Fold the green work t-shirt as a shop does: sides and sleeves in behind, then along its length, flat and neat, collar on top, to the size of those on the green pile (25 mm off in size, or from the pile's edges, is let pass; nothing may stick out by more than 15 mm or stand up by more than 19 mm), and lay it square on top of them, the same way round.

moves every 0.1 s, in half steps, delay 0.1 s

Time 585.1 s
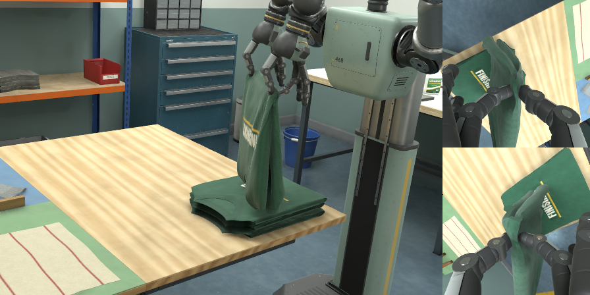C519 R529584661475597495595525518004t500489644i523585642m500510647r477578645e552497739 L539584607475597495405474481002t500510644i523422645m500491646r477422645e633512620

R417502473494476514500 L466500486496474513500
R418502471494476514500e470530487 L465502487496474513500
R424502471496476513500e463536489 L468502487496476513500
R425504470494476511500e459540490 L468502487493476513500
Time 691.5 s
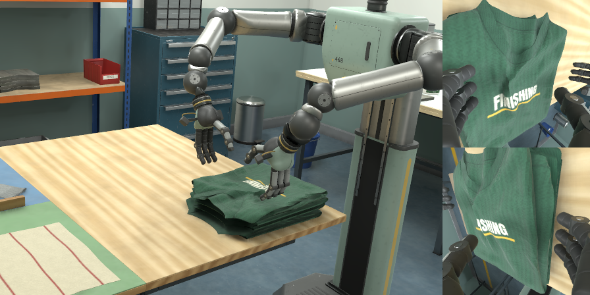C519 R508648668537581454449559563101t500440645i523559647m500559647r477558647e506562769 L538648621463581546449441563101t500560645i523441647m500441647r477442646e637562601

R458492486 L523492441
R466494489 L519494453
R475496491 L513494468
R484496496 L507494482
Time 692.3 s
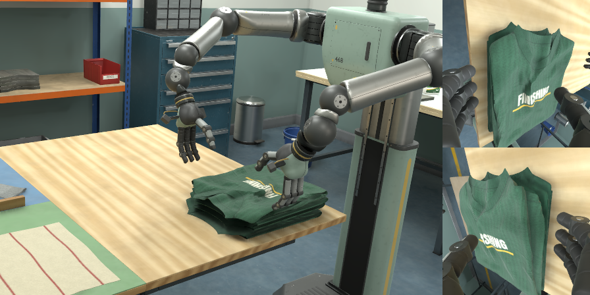C519 R495646663537581454449559563101t500440645i523559647m500559647r477558647e508561760 L543646604463581546449441563101t500559645i523441647m500441647r477442646e638560601

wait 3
L501498504
hold
L501498504
hold
hold
R503504503r500499500
R504508507t500504500i500496500m500496500r500496500
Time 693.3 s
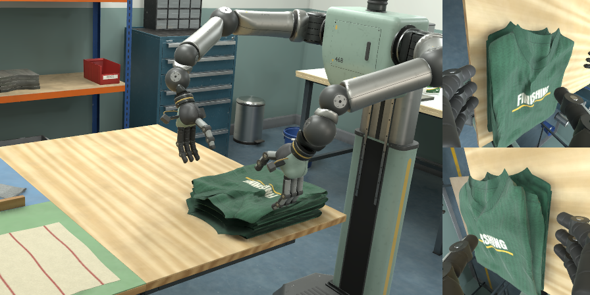C519 R495646663537581454449559563101t500440645i523559647m500559647r477558647e508561760 L543646604463581546449441563101t500559645i523441647m500441647r477442646e638560601

R507512510501500501500t500507500i500493500m500493500r500492500
R510514510503500503500t500510500i500490500m500490500r500490500
R516520510503500503500t500510500i500489500m500489500r500489500
R516522510503500503500i500489500m500488500r500488500
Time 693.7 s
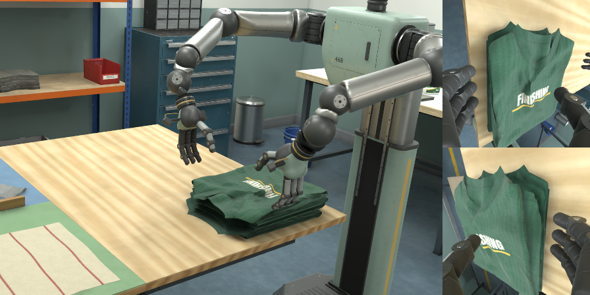C519 R496649664536582455448558563090t500445645i523553647m500553647r477551647e508562761 L543646604463581546449441563101t500559645i523441647m500441647r477442646e638560601

R518522510503500503500t500506500i500488500m500488500r500488500
R518522510503500503500t500506500i500489500m500490500r500495500
R517522509504500504500t500507500i500495500m500495500r500495500
R516520507504500504500t500508500i500496500m500496500r500496500
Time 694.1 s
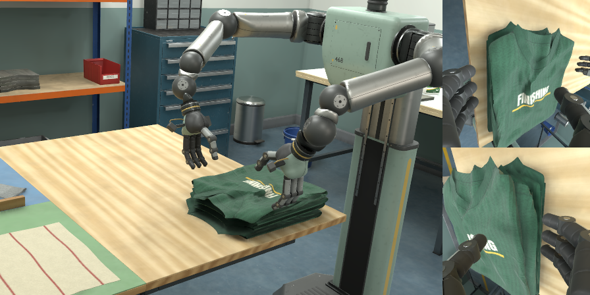C519 R500654666535583457447555565069t500453645i523539647m500539647r477539647e507563762 L543646604463581546449441563101t500559645i523441647m500441647r477442646e638560601

R517518506503500503500t500504500i500499500m500499500r500499500
R518520504506500503500t500501500i500496500m500496500r500497500
R517520503511500509500t500501500i500499500m500499500r500499500
R520522500514500511500t500504500
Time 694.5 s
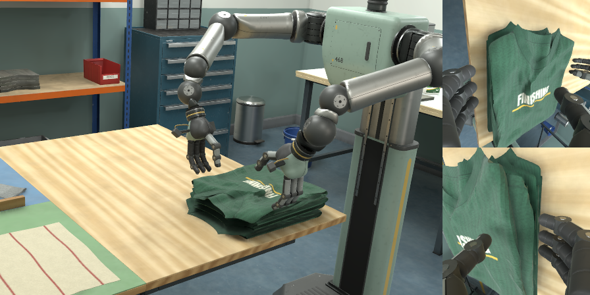C519 R503659667532586460446551567060t500458645i523536647m500536647r477537647e508565761 L543646604463581546449441563101t500559645i523441647m500441647r477442646e638560601

R521520499517500514500t500503500i500499500m500499500r500499500
R521518499517500514500t500507499i500497500m500497500r500496500
R517514497517500514500t500502500i500501500m500501500r500499500
R513512496516500513500i500501500m500501500
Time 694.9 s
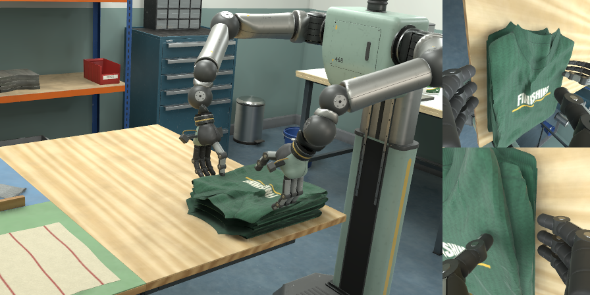C519 R507664666524593471442538572056t500461645i523534647m500534647r477535647e509563754 L543646604463581546449441563101t500559645i523441647m500441647r477442646e638560601

R507508496513500513500r500502500
R506506497511500511500
R504502499508500506500r500501500
R504500501506500503500
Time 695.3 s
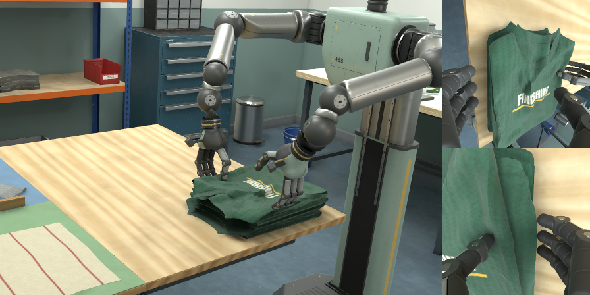C519 R509667665515597480439525575055t500462645i523535647m500535647r477535647e512562746 L543646604463581546449441563101t500559645i523441647m500441647r477442646e638560601

hold
Rt500501500
R500498503
Rt500501499
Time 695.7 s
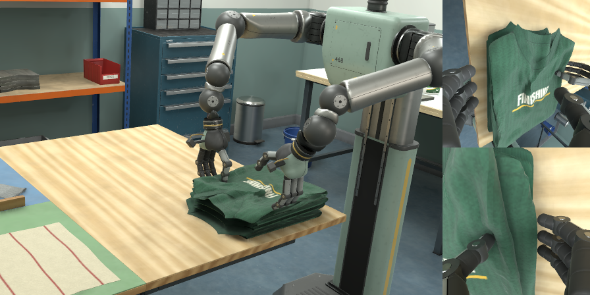C519 R509667665514598483439522576055t500463645i523535647m500535647r477535647e513562744 L543646604463581546449441563101t500559645i523441647m500441647r477442646e638560601

Rt500502500i500498500m500498500r500498500
R500500506t500505500i500494500m500494500r500495500
R499500507496500499500t500508500i500491500m500491500r500491500
R496500510494500497500t500510500i500495500m500495500r500495500
R496498510496500496500t500505500i500494500m500494500r500495500
R496498510496500496500t500505500i500495500m500495500r500495500
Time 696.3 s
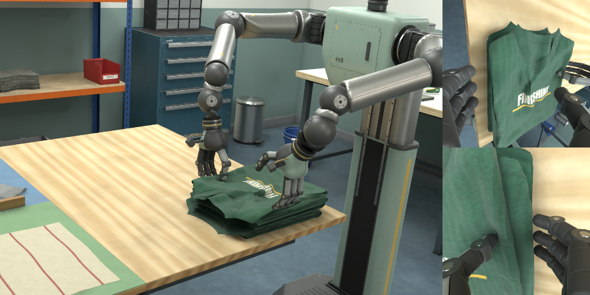C519 R508667666515597481439524575043t500468645i523529647m500529647r477529647e512562746 L543646604463581546449441563101t500559645i523441647m500441647r477442646e638560601

R496500507494500497500t500503499i500498499m500498499r500498499
R496500510493500496500t500507498i500496499m500497499r500496499
R496500510494500494500t500511497i500495499m500495499r500495499
R499500507496500496500i500495499m500495499
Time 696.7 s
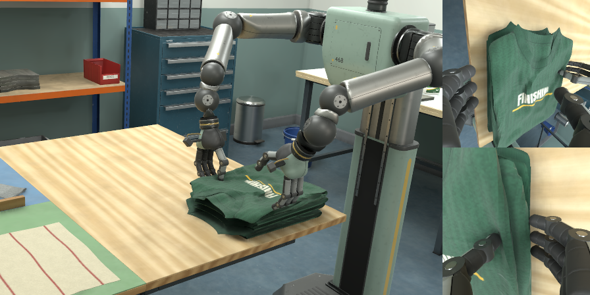C519 R507667667518596477440529574035t500472645i523525646m500525646r477525646e511563750 L543646604463581546449441563101t500559645i523441647m500441647r477442646e638560601

Rt500508498i500496499r500496499
R500498503m500497500r500497500
Rt500501500i500499500m500499500r500499500
Rt500499501
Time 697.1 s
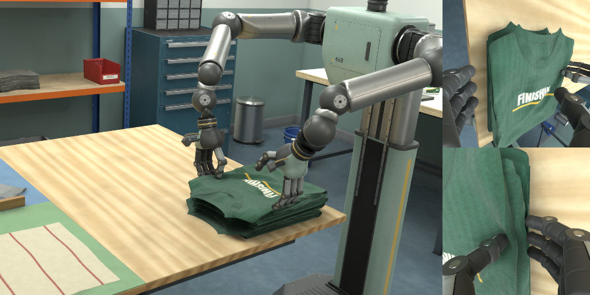C519 R507667668520595475440532574021t500481643i523520645m500520646r477520646e510563751 L543646604463581546449441563101t500559645i523441647m500441647r477442646e638560601

Ri500500501
Rt500498502m500501501r500501501
Rt500498501
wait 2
R503496500499500499500
R503490500t500496500i500504500m500503500r500503500
R504484501497500497500t500492501i500508500m500508500r500507500
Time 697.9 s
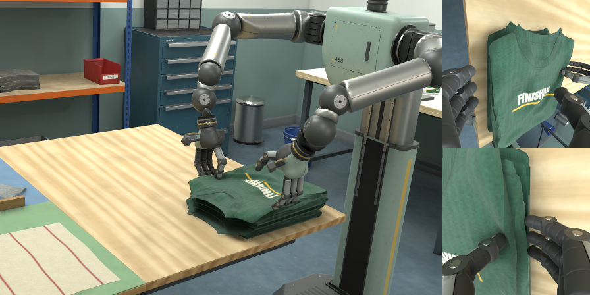C519 R507667667520595475440532573025t500478644i523520646m500521647r477521647e510563751 L543646604463581546449441563101t500559645i523441647m500441647r477442646e638560601

R503478503496500499500t500490501i500510500m500509500r500509500
R499472504494500497500
R497466506493500493500m500504500
R496462507492500491500
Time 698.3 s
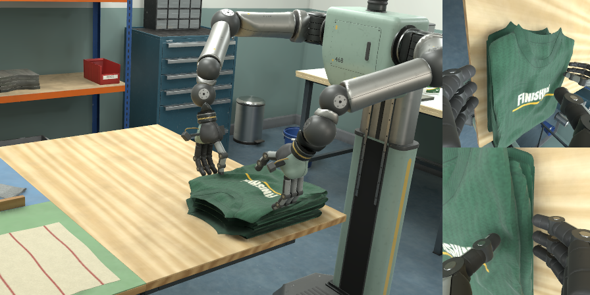C519 R507662667523593472441536572042t500470645i523529646m500529647r477530647e509562754 L543646604463581546449441563101t500559645i523441647m500441647r477442646e638560601

R491460506489500491500
R486462503487500490500
R479468504487500490500
R469474503486500489500
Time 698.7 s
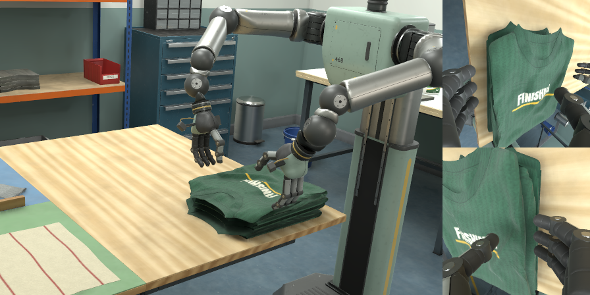C519 R504653668529589464444546569044t500468645i523530646m500530647r477530647e508560761 L543646604463581546449441563101t500559645i523441647m500441647r477442646e638560601

R462480501486500489500
R460488500487500490500
R465494498490500493500
R476496498
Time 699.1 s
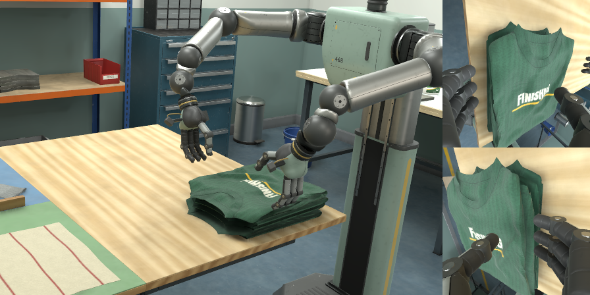C519 R496650667535582456448557564044t500468645i523530646m500530647r477530647e507561763 L543646604463581546449441563101t500559645i523441647m500441647r477442646e638560601

R484496501497500497500
R493498501
hold
hold
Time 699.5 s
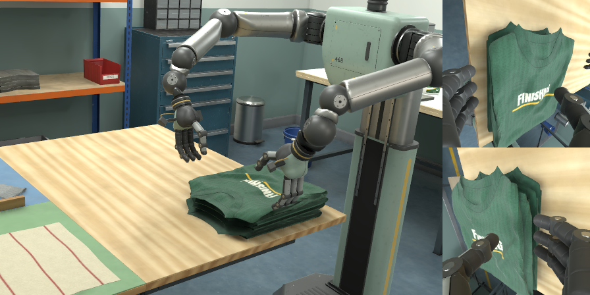C519 R493650667537581454449559563044t500468645i523530646m500530647r477530647e507562762 L543646604463581546449441563101t500559645i523441647m500441647r477442646e638560601

hold
R503498503500502500500t500497500i500503500m500503500r500503500 L503498503t500505500i500496500m500496500r500496500
R504496504500504500500t500493500i500507500m500507500r500507500 L504496504500496497500t500508500i500492500m500492500r500492500
R506494506503508500500t500490500i500510500m500510500r500510500 L507494504500492497500t500511500i500489500m500489500r500489500
R508492509506512500500t500488500i500512500m500512500r500511500 L508492506499490496500t500509501m500489500r500489501
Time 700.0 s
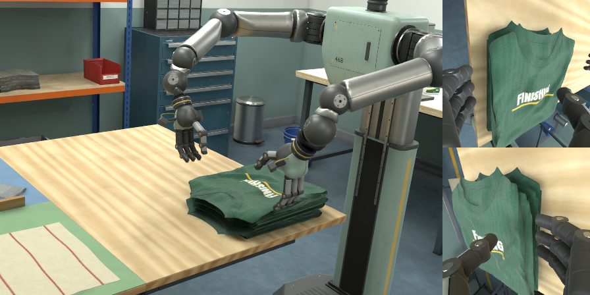C519 R493649667536581454450559564051t500465645i523534646m500534647r477534647e507562763 L543646604463581545447442562111t500565645i523436647m500436647r477437646e638560601

R508488509507514499500t500487500i500512500m500512500r500512500 L510490507499486493500t500509500i500492500m500492500
R510486510507516499500t500487500i500512500m500512500r500512500 L511488509499482493500r500495500
R511486511508520500500t500487500i500512500m500512500r500512500 L514488509500478492500t500504499
R513486513511524500500t500487500i500512500m500512500r500512500 L517488509500476489500
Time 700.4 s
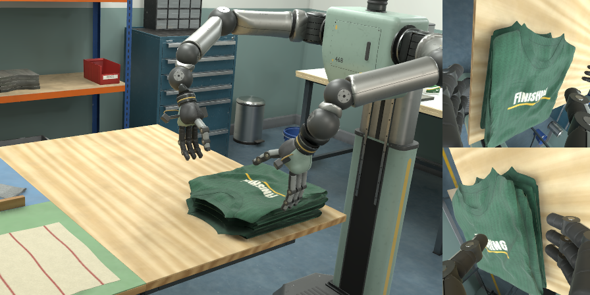C519 R495647669531583454459555573079t500451645i523548647m500548647r477548647e507561766 L545644605462583540438445555126t500575645i523426646m500426647r477427647e643559600

R514484511513526499500t500487500i500512500m500512500r500512500 L516486510499476487500
R514484514513526499500t500487500i500512500m500512500r500512500 L517486511499474487500
R516484513511526500500t500486500i500512500m500512500r500512500 L517486511499474487500
R516484513513528499500t500487499i500510500m500511499r500511499 L517484511499472487500
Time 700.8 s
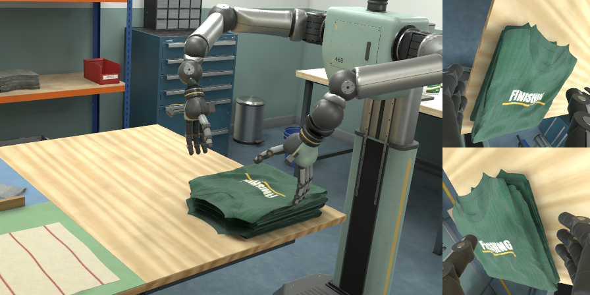C519 R497644671523587457475548584108t500437646i523562647m500562647r477562647e506559771 L549641607463587532423452542126t500575645i523426647m500426647r477426647e648558599

R514482514513528499500t500491500i500508500m500509500r500509500 L517484511499472487500
R514482514513528499500t500494500i500506500m500506500r500506500 L517484511499474487500
R516482513513528499500t500496500m500503500 L517486511499472487500
R516482513513528499500 L517486511499472487500e494486503
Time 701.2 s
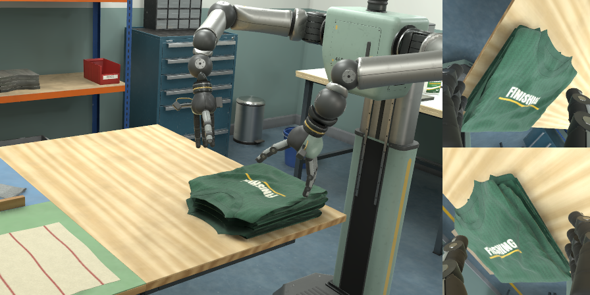C519 R500641674515591461495540592126t500426645i523573647m500574647r477574647e506557773 L552638609466591524412460525126t500576645i523426647m500426647r477426647e651556599

R516484513513528499500 L517484511499472487500e490480504
R514482514513526499500e503480486 L517484511499472487500e492486503
R513482513513526499500 L517486511499474487500
R516482513513528499500 L517484511499474487500
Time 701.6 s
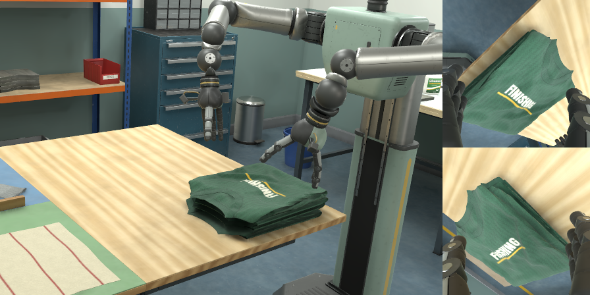C519 R503637677509594468515531594126t500424645i523574647m500574647r477574647e506554772 L556635610470594516405469505126t500576645i523426647m500426647r477426647e651553599

R516484513513528499500 L516484510499472487500
R513484513513526499500 L516484510500472486500
R513484513513528499500 L517486511499474484500
R514482511513528499500 L516486513497472486500
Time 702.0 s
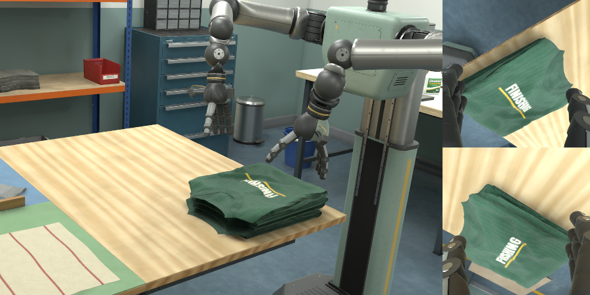C519 R506634679504597476535522591126t500424645i523574647m500574647r477574647e507551770 L560633612477597510403479485126t500576645i523426647m500426647r477426647e650551599

R516482513513528499500e509474472 L516484513499472487500e477478508
R516482513514528500500e511464472 L517484511499472487500e479466510
R514482514514528500500e513462470 L517484511499472487500e476464513
R513484513513526499500e514462472 L516486510499474487500e476466513
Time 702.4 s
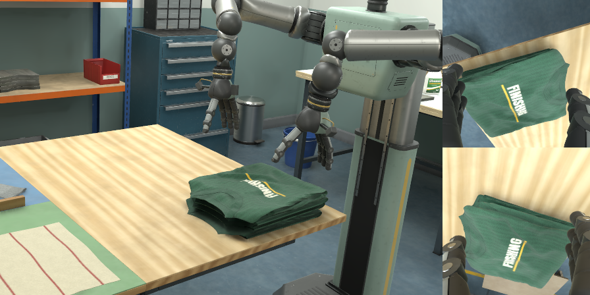C519 R509631682500599485554512583126t500424645i523574647m500574647r477574647e508545765 L563630614486599504407488465126t500576645i523426647m500426647r477426647e646546601

R511484511511524497500e516464473 L513486510499476487500e474466514
R513484510510524499500e516466473 L513486510500476489500e476466515
R511486511510522499500e517468475 L513488510499478490500e480466514
R510488510508518500500e516470476 L511488509499482490500e480470514
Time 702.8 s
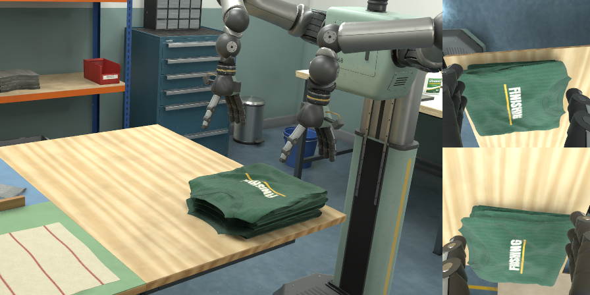C519 R511628684500600493569505572126t500424645i523574647m500574647r477574647e512537761 L566627615494600501415496447126t500576645i523426647m500426647r477426647e642538603

R507490507508516500500e514478480 L510490507499486493500e483482511
R507492507506512500500e511484483 L508492506500488494500e487492507
R506494506504508499500e510486487 L506496503501492496500e489494506
R504496504503504500500e507488490 L503496503500496497500
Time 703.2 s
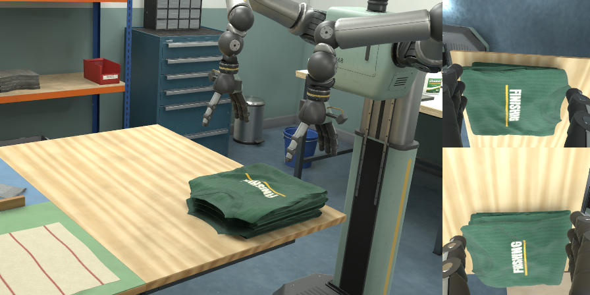C519 R512626685500600499577501564126t500424645i523574647m500574647r477574647e514531757 L568626616499600500421500439126t500576645i523426647m500426647r477426647e640533606

Re504496493
hold
hold
hold
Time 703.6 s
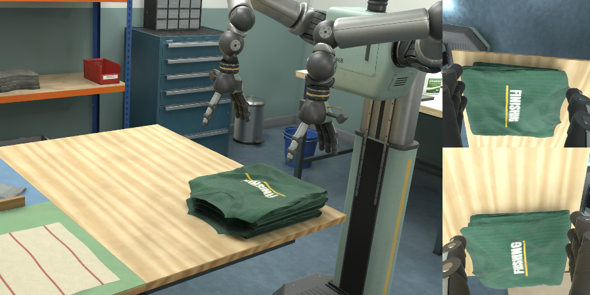C519 R513626685500600500577500563126t500424645i523574647m500574647r477574647e515530756 L568625616500600500422500438126t500576645i523426647m500426647r477426647e639533606

Rt500502500i500498500m500498500r500498500 L501500504t500498500i500502500m500502500r500502500
R504500501497498500500t500506500i500495500m500495500r500495500 L501500507500502503500t500495500i500505500m500505500r500505500
R507502499496492499500t500509500i500492500m500492500r500492500 L501502510501508504500t500491500i500508500m500508500r500508500
R511504497494488500500t500510500i500490500m500490500r500490500 L501504513500512506500t500490500i500510500m500510500r500510500
R513506496493486501500t500509499i500489499m500489499r500489499 L501506516500514506500t500490500i500511500m500511500r500511500
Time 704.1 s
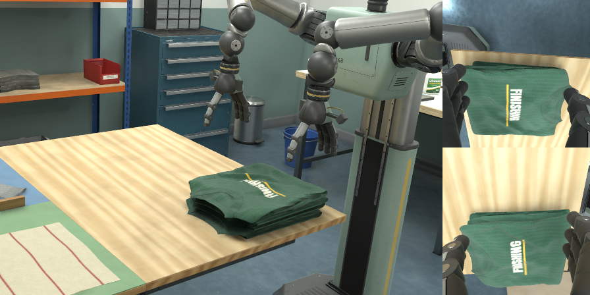C519 R513626685500600498576501565122t500429646i523569647m500569647r477569647e515530757 L568626617499600501420499440122t500571645i523431647m500431647r477431647e640533606

R516508496493484501500t500508499i500489499m500489499r500490499 L503508520500516508500t500492500i500511500m500511500r500511500e508500497
R516510496492480500500t500507500i500489500m500489500r500490500 L501510521501520510500t500493500i500511500m500511500r500511500
R517512494489478500500t500506500i500490500m500490500r500490500 L503510523501522510500t500494500i500511500m500511500r500511500
R518512493487476501500t500507499i500489500m500489500r500489500 L503512523500524511500t500494500i500511500m500511500r500511500
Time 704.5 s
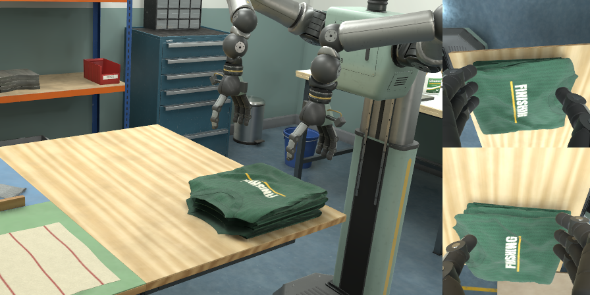C519 R516628683500600493567505574098t500439645i523555646m500555646r477556646e514531759 L568628621493600502413495451099t500561645i523444647m500444647r477444647e643533605

R520512492487474501500t500508499i500488500m500488500r500488500 L501512524501526513500t500493500i500511500m500511500r500511500
R520514492487474501500t500508499i500488500m500488500r500488500 L501514524501526513500t500492500i500511500m500511500r500511500
R518514493487472501500t500509500i500488500m500488500r500488500 L503516525501526513500t500491500i500511500m500511500r500511500
R517514494487472501500t500509500i500488500m500488500r500488500 L503514523501526513500t500490500i500512500m500512500r500512500
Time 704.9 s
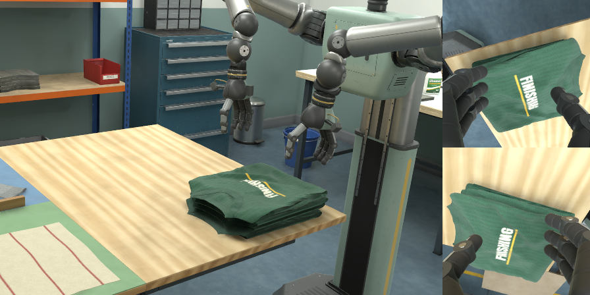C519 R520631681501599484551514585078t500447645i523542646m500542646r477543647e512533762 L568631626485599505406487468079t500554646i523457647m500457647r477457647e648536603

R517516494487474501500t500510500i500495500m500495500r500495500 L501514521501528513500t500490500i500505500m500505500r500506500
R517516494487474501500t500510500i500495500m500495500r500495500 L501514521501528513500t500490500i500505500m500505500r500505500
R517514494487472501500t500510500i500497500m500497500r500496500e496510510 L501514521501528513500t500490500i500504500m500504500r500504500
R517514494487472501500t500511500 L503516520501528513500t500490500
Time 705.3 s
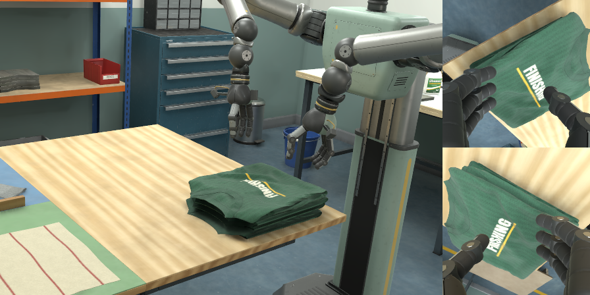C519 R524635679504597475533522592059t500457645i523533647m500533647r477534647e511536765 L568635630477597510403478488060t500544646i523466647m500466647r477467647e652540601

R514514494487472501500t500502500r500498500 L503516520501526513500t500499499i500502499m500502499r500502499
R514516494486472500500t500505499i500496499m500496499r500496499 L501514518501526513500t500496499i500503499m500503499r500503499
R514516494486472500500t500502500i500499500m500499500r500499500 L500514517501528513500i500501500m500501500r500501500e513512496
R511514497487474501500t500501500 L501514516501528513500t500495500
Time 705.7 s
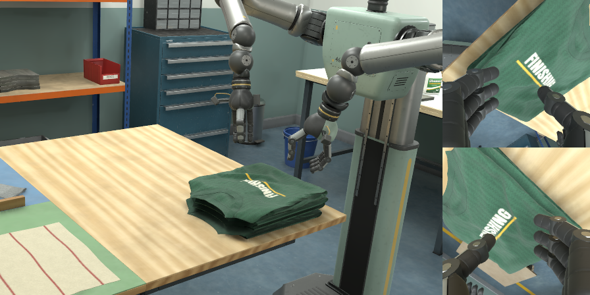C519 R527638677509594467512532594049t500464645i523530646m500530646r477530647e509539768 L568638634471594516405469508050t500537645i523470646m500470646r477470646e656544600

R511514497487474501500t500504500i500499500m500499500r500499500 L501516516500528514500t500498500
R511516497487472501500t500501500i500501500m500501500r500501500 L503516514501526513500t500495499i500502499m500502499r500502499
R510516496487472501500i500500501r500501500 L503516511501526513500t500498500i500499500m500499500r500499500
R508516497487474501500t500502500i500501500 L500514511501526513500t500498500i500499500m500499500r500499500
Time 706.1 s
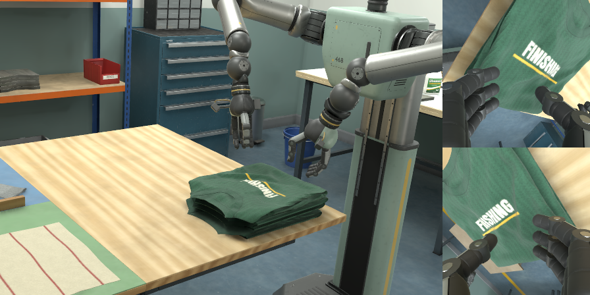C519 R530642675516591461492541591045t500467645i523529646m500529646r477529647e508543771 L568642637466591524412460527045t500534645i523471647m500471647r477471647e660547599

R508514497487474501500 L500516511501528513500
R507516499486472500500 L501516510503528514500
R507516499486472500500 L503516508501526513500
R506516500487472501500 L501516507501526513500e503524497
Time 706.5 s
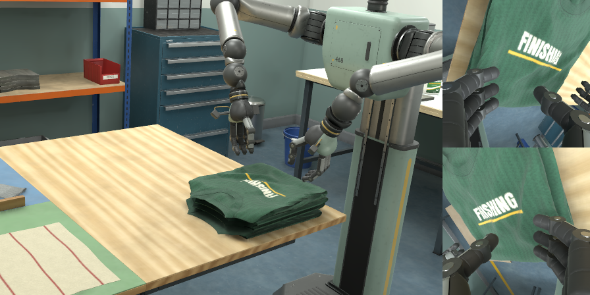C519 R531646674524587456474549583044t500468645i523530646m500530646r477530647e507547773 L568646640463587533424451543044t500532645i523470647m500470647r477470647e662551598

R506516500487472501500 L500516506501528513500e500526497
R504516499487474501500 L500516506501528513500
R503516500489474500500 L499514504501526513500
R501516501492478500500 L500516503501520510500
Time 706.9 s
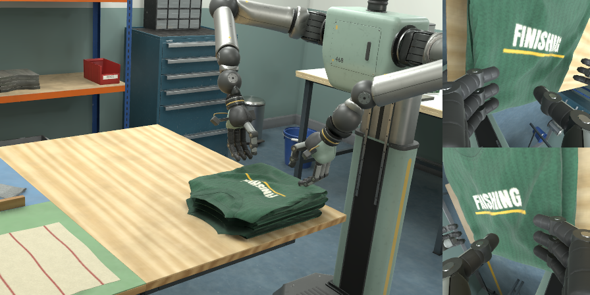C519 R532649673532583454457556571044t500468645i523530646m500530646r477530647e506551773 L568649641463583542439444557044t500532645i523470647m500470647r477470647e663556598

R500514500493486501500 L500516503499514507500
R503514500e499522496 L501516504
R504516501e497526500 L501514504
R501514501 L500514503500500500500
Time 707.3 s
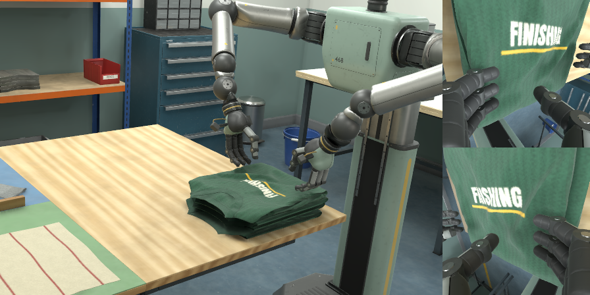C519 R533653673537581454449559563044t500468645i523530646m500530646r477530647e506554772 L568653641463581546449441563044t500532645i523470647m500470647r477470647e661558598

R501514501 L500514503
R501510501 L500512503
R501510501 L501510501
R501508501 L501508501
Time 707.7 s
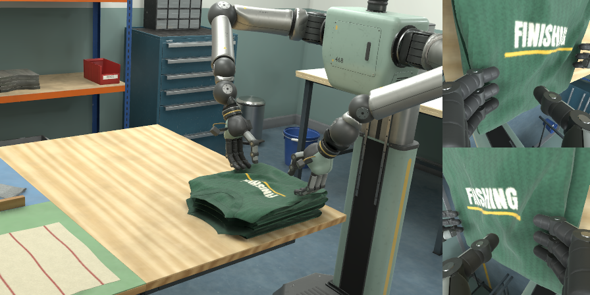C519 R533656673537581454449559563044t500468645i523530646m500530646r477530647e506557772 L567656642464581546450441563044t500532645i523470647m500470647r477470647e660559598

R501508501 L503506503
R501504501 L501504504
L500502503
R503500503
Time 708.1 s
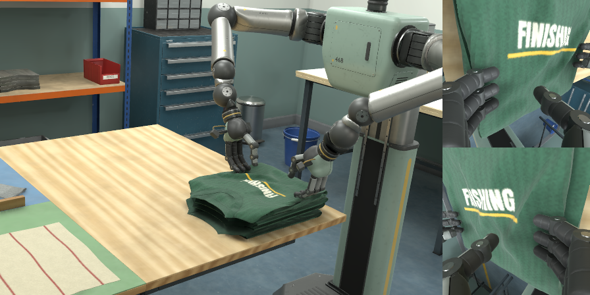C519 R533658673537581454449559563044t500468645i523530646m500530646r477530647e506558771 L568658642464581546449441563044t500532645i523470647m500470647r477470647e660560598

L501498501
hold
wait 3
R500500503
R500502503 L501500501
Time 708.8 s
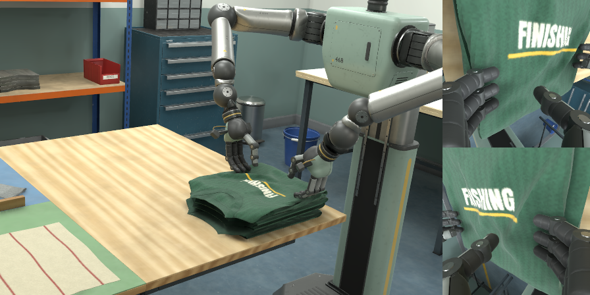C519 R533658673537581454449559563044t500468645i523530646m500530646r477530647e506558771 L567658642463581546449441563044t500532645i523470647m500470647r477470647e659560598

R501504501
R501504501
R501502501
R501502501
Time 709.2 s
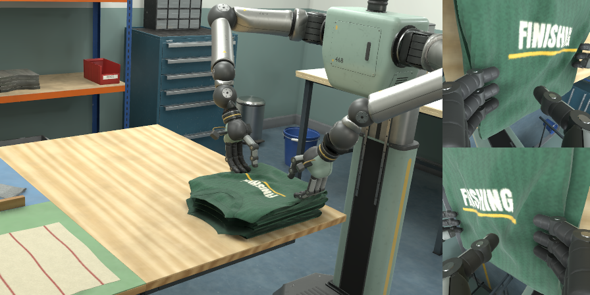C519 R533659673537581454449559563044t500468645i523530646m500530646r477530647e506559771 L568659642463581546449441563044t500532645i523470647m500470647r477470647e659560598

R501502501 L500500503
R500504503
R500504503
R503504503
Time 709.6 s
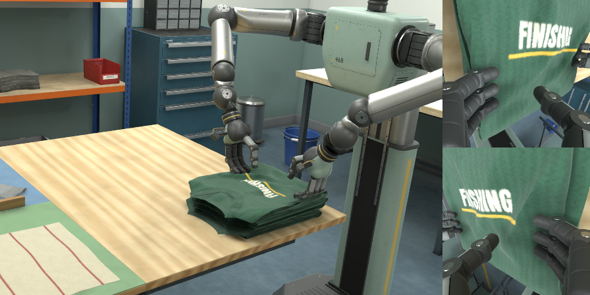C519 R533660673537581454449559563044t500468645i523530646m500530646r477530647e506560771 L567659642463581546449441563044t500532645i523470647m500470647r477470647e659560598

hold
R501502501
hold
hold
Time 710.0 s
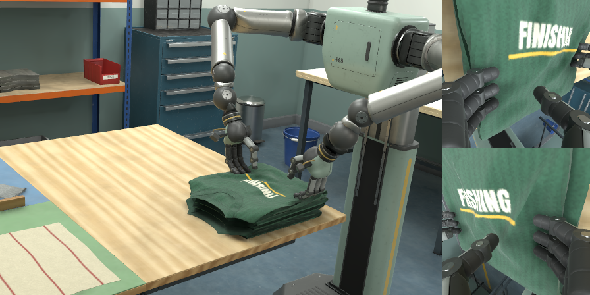C519 R533661673537581454449559563044t500468645i523530646m500530646r477530647e506560771 L567659642463581546449441563044t500532645i523470647m500470647r477470647e659560598

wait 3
Ri500501501 L501504501
Rm500500501 L501506501
L501508501
R500500503 L503506503
